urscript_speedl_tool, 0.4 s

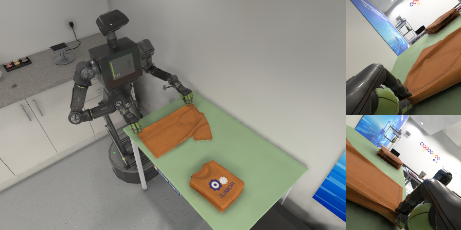R -270 1149 1091, 33 85 -40, 53 -52 -67, 0, tips 16 38 124, 21 51 126, 5 50 126, -12 47 122, -28 49 110. L 61 1151 1353, 33 85 -40, -53 52 67, 0, tips 16 -37 125, 22 -51 126, 7 -51 125, -12 -47 122, -27 -49 110. Base. Camera 1986, -3 68 73, 100 4 0

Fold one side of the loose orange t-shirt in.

speedl(in_tool([0.000, -0.012, 0.005, 0.00, 0.00, 0.00]), a=5) # right
rq_move(255) # right
set_thumb([0.000, 0.000, 0.000]) # right
set_index([0.000, 0.000, 0.000]) # right
set_middle([0.000, 0.000, 0.000]) # right
set_ring([0.000, 0.000, 0.000]) # right
set_little([0.000, 0.000, 0.000]) # right
speedl(in_tool([0.000, 0.011, 0.004, 0.00, 0.00, 0.00]), a=5) # left
rq_move(254) # left
set_thumb([0.000, 0.000, 0.000]) # left
set_index([0.000, 0.000, 0.000]) # left
set_middle([0.000, 0.000, 0.000]) # left
set_ring([0.000, 0.000, 0.000]) # left
set_little([0.000, 0.000, 0.000]) # left
set_base([0.000, 0.000, 0.000])
